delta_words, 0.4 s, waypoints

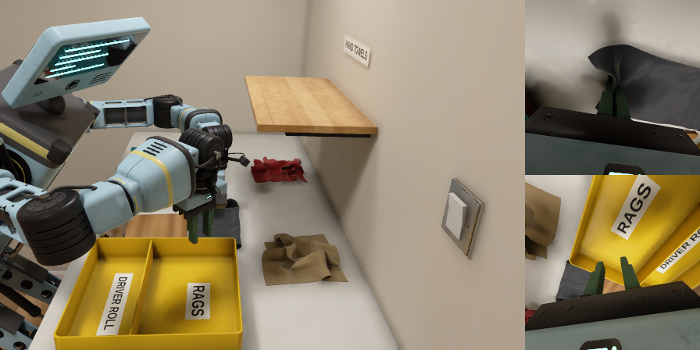R -107 543 907, -1 100 10, -69 6 -72, 29. L -104 647 1252, 0 100 -1, 10 -1 -100, 4. Base. Camera 661, 2 40 92, 100 -5 0

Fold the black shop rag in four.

R right 0 tipaway 0 L up 5 near 1 tipaway 0 close 2 B500500500
